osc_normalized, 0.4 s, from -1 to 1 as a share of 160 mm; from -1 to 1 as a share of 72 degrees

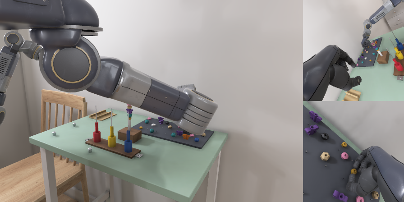R 675 -247 4, 2 0 -100, 99 11 2, 7, tips 17 31 106, 18 62 108, 6 43 74, -10 40 66, -21 39 60. L 399 184 242, 25 -36 -90, -51 74 -44, 14, tips 15 -27 125, 15 -68 126, 6 -44 74, -10 -40 66, -22 -39 60. Base. Camera -215 -558 391, 84 47 -26, 49 -87 2

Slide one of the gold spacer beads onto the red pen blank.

[0.000, 0.000, 0.000, 0.000, 0.000, 0.000, 0.97, 0.003, 0.014, 0.000, 0.005, -0.026, 0.000, 0.000, 0.000, 0.000, 0.000, 0.000, 0.000, 0.000, 0.000, 0.000, 0.000, 0.000, 0.000, 0.000, 0.000, 0.000, 0.71, 0.000, 0.000, 0.000, 0.000, 0.000, 0.000, 0.000, 0.000, 0.000, 0.000, 0.000, 0.000, 0.000, 0.000, 0.000, 0.000, 0.000, 0.000]
